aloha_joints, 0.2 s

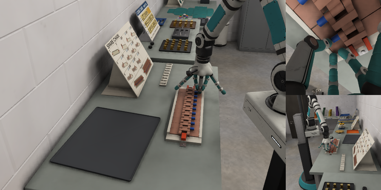R joints 69 27 117 0 35 39, 224 -432 34, 0 0 -100, -32 -95 0, 20, tips 0 -17 147, 113 -37 129, 11 15 147, -11 15 146, -111 -36 131. Torso joints 712. Base. Camera 632 745 703, -9 -86 -50, -99 11 -2
[1.210, 0.479, 2.051, 0.004, 0.611, 0.684, 0.13, 0.000, -0.017, 0.147, 0.113, -0.037, 0.129, 0.011, 0.015, 0.147, -0.011, 0.015, 0.146, -0.111, -0.036, 0.131, 0.712, 0.000, 0.000, 0.000]

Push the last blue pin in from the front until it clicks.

[1.217, 0.464, 2.059, 0.005, 0.617, 0.681, 0.12, 0.000, -0.018, 0.147, 0.112, -0.037, 0.130, 0.011, 0.015, 0.147, -0.011, 0.015, 0.147, -0.114, -0.037, 0.128, 0.712, 0.000, 0.000, 0.000]
